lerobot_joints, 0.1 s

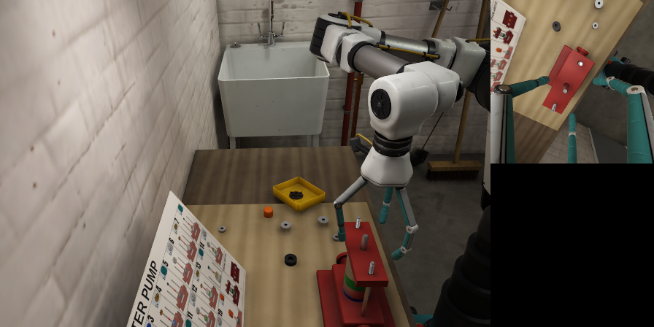R joints 106 4 -84 117 104 -90 -68, 365 164 233, 0 0 -100, -100 -2 0, 101, tips 0 -60 199, 47 28 199, -47 27 199. Torso joints 338. Camera 560 731 788, 7 -83 -56, -100 -5 -5
{"j1.pos": 105.5, "j2.pos": 4.4, "j3.pos": -84.3, "j4.pos": 117.0, "j5.pos": 104.0, "j6.pos": -90.3, "j7.pos": -68.2, "grip.pos": 57, "thumb_x.pos": 0.0, "thumb_y.pos": -60.3, "thumb_z.pos": 199.4, "index_x.pos": 47.4, "index_y.pos": 27.9, "index_z.pos": 199.3, "middle_x.pos": -47.3, "middle_y.pos": 27.4, "middle_z.pos": 199.1, "t1.pos": 338.0}

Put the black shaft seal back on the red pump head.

{"j1.pos": 107.3, "j2.pos": 4.2, "j3.pos": -82.0, "j4.pos": 115.5, "j5.pos": 106.8, "j6.pos": -92.0, "j7.pos": -68.9, "grip.pos": 56, "thumb_x.pos": 0.0, "thumb_y.pos": -56.4, "thumb_z.pos": 199.4, "index_x.pos": 47.4, "index_y.pos": 27.7, "index_z.pos": 199.4, "middle_x.pos": -48.1, "middle_y.pos": 28.1, "middle_z.pos": 198.9, "t1.pos": 337.1}
